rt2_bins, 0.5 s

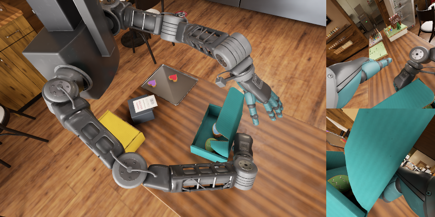R 641 -189 53, 6 35 -93, 14 92 36, 0, tips 14 42 123, 22 51 125, 4 50 125, -12 51 122. L 634 -164 286, -8 2 -100, -96 28 9, 42, tips 75 -79 91, 24 -127 113, 4 -143 112, -17 -139 104. Base. Camera 497 -547 839, -22 53 -82, 97 18 -14

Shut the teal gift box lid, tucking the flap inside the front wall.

0 128 128 128 128 128 128 255 128 128 128 128 128 128 128 128 128 128 128 128 128 128 128 128 128 128 1 80 175 139 127 138 133 128 144 132 130 146 136 128 128 128
